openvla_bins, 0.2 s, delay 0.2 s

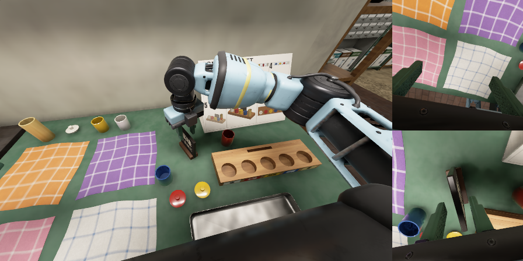R -34 10 464, 0 66 75, 82 -43 37, 38. L -371 64 188, 0 67 74, 98 -15 14, 110. Base. Head -12 48. Camera 463, 0 -67 -74

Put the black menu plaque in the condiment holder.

128 132 133 128 128 128 80 128 128 128 128 128 128 255 128 128 128 128 128
